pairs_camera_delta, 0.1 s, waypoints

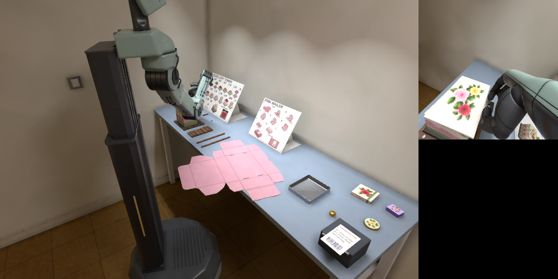R -121 -260 1806, -11 89 44, -49 -43 76, 10, tips 22 35 129, 24 75 131, 8 55 76, -14 51 68. Base. Camera 824, -5 -86 -50

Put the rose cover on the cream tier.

position x=+0 y=+1 z=+0 rotation rx=+0.0 ry=+0.0 rz=+0.1 grip=-10 thumb thumb_x=+1 thumb_y=+8 thumb_z=-4 index index_x=+2 index_y=-10 index_z=-5 middle middle_x=+0 middle_y=-1 middle_z=+1 ring ring_x=+0 ring_y=+0 ring_z=+0 | base forward=+0 left=+0 turn_left=+0.0
